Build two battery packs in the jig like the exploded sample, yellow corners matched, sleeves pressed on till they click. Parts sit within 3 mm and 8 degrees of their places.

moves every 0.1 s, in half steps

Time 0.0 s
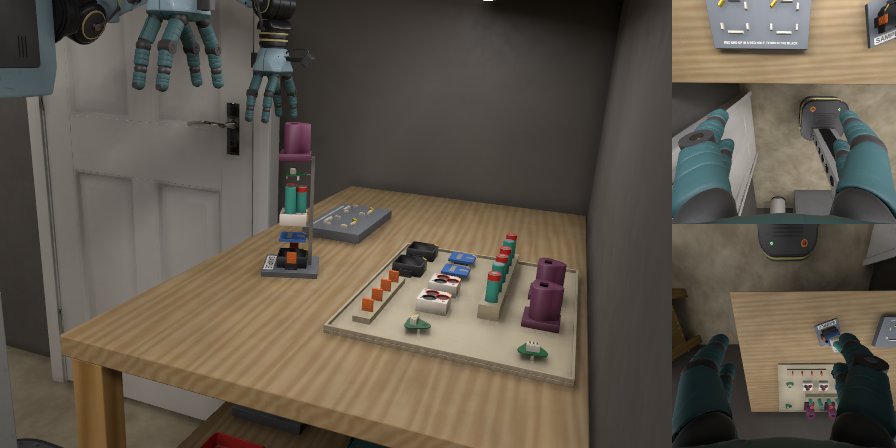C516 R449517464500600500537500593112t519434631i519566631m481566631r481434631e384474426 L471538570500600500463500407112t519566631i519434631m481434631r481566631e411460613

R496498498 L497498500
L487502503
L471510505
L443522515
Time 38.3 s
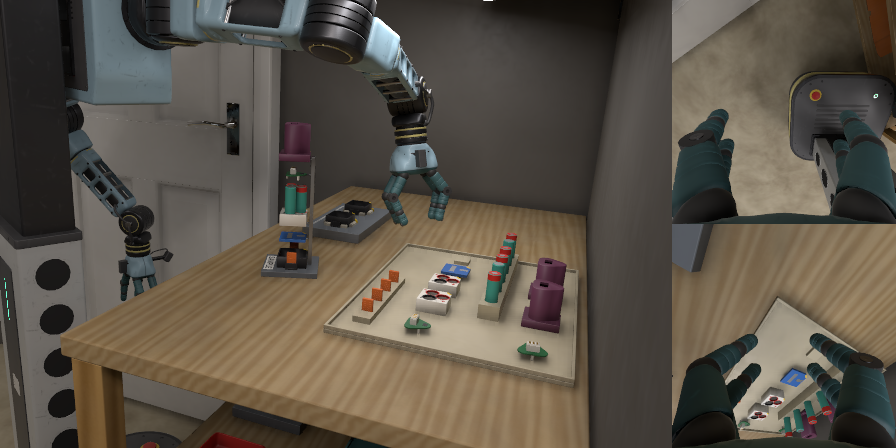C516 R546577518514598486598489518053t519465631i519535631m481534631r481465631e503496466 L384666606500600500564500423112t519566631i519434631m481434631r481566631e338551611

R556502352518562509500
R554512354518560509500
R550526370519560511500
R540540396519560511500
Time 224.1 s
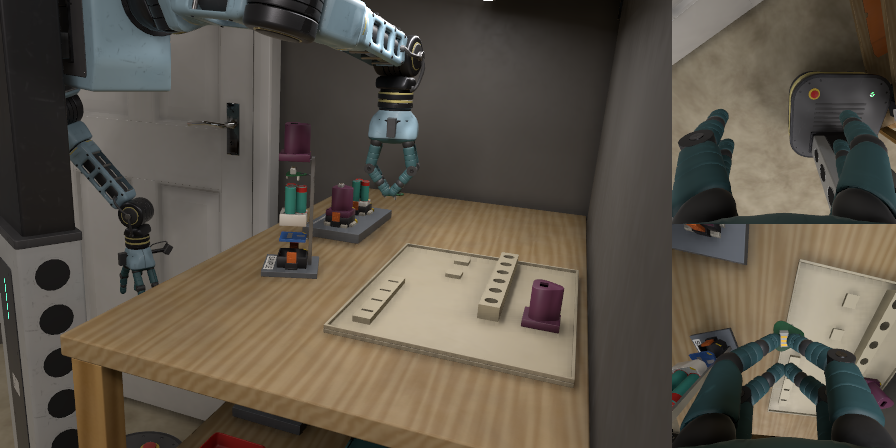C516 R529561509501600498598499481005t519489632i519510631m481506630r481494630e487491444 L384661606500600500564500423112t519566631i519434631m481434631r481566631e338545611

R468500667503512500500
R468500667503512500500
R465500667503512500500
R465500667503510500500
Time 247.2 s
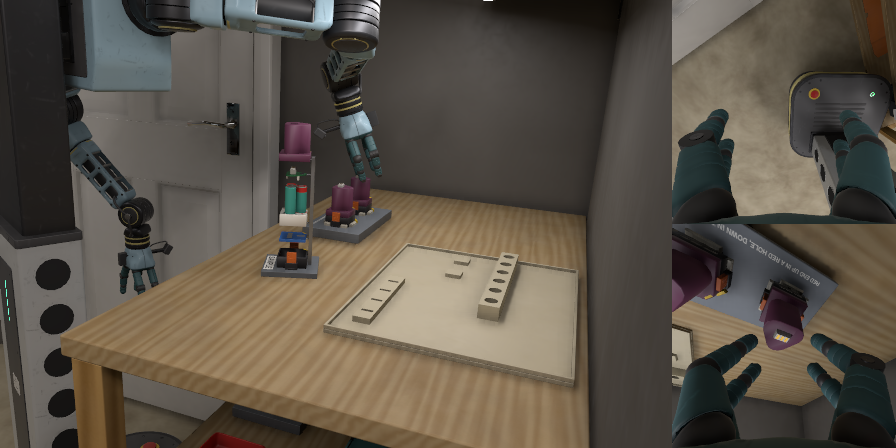C516 R524566581533594502491501600054t518465631i519536631m481535631r481465631e508492507 L384661606500600500564500423112t519566631i519434631m481434631r481566631e338545611

R499414498
R499430498e501466494
R500450497
R499470498
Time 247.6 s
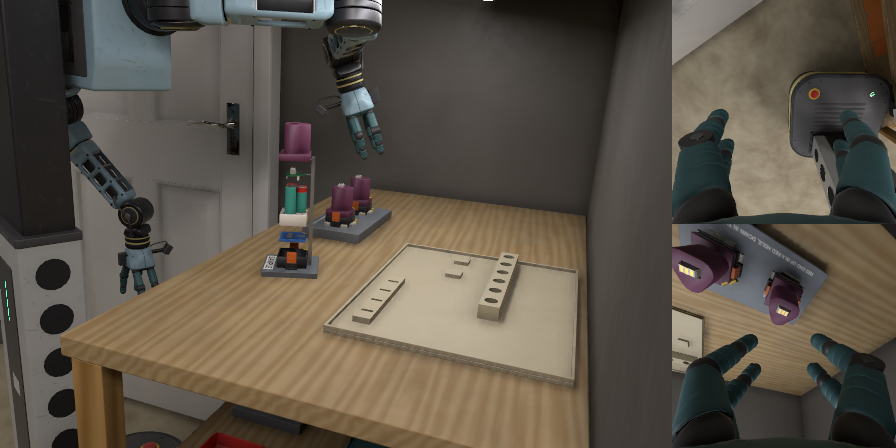C516 R524555581533594502491501600054t518465631i519536631m481535631r481465631e509487506 L384661606500600500564500423112t519566631i519434631m481434631r481566631e338545611

hold
hold
hold
hold
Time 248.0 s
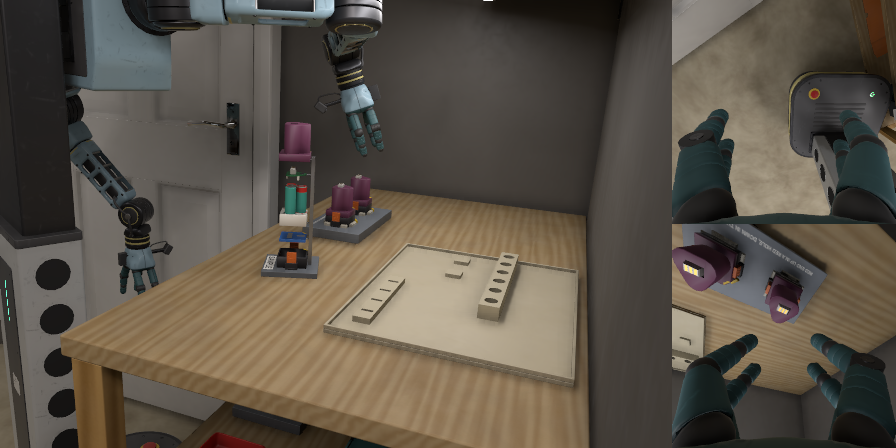C516 R524554581533594502491501600054t518465631i519536631m481535631r481465631e509486506 L384661606500600500564500423112t519566631i519434631m481434631r481566631e338545611

hold
hold
hold
hold
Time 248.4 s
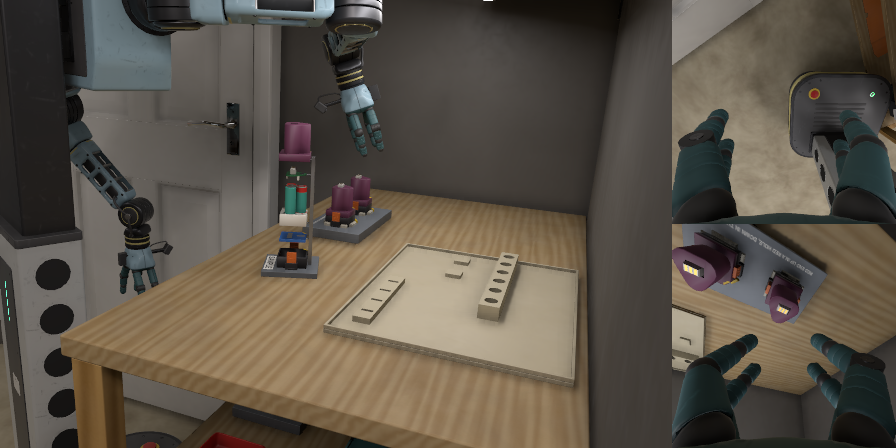C516 R524554581533594502491501600054t518465631i519536631m481535631r481465631e509486506 L384661606500600500564500423112t519566631i519434631m481434631r481566631e338545611

hold
hold
hold
hold
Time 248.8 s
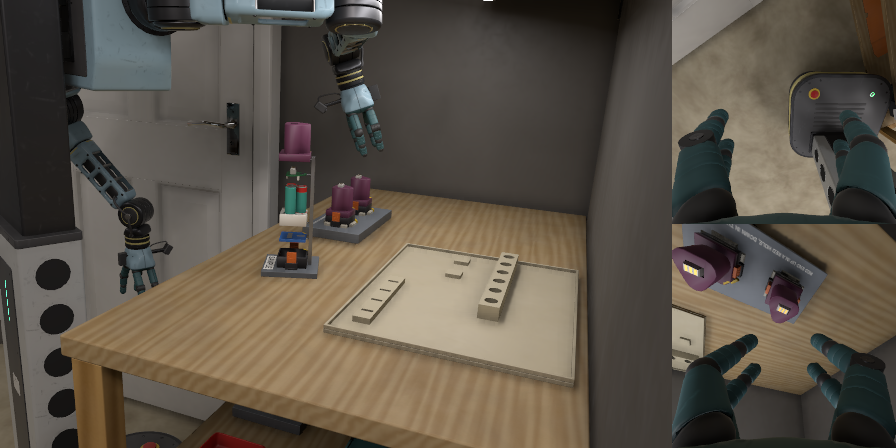C516 R524554581533594502491501600054t518465631i519536631m481535631r481465631e509486506 L384661606500600500564500423112t519566631i519434631m481434631r481566631e338545611

done
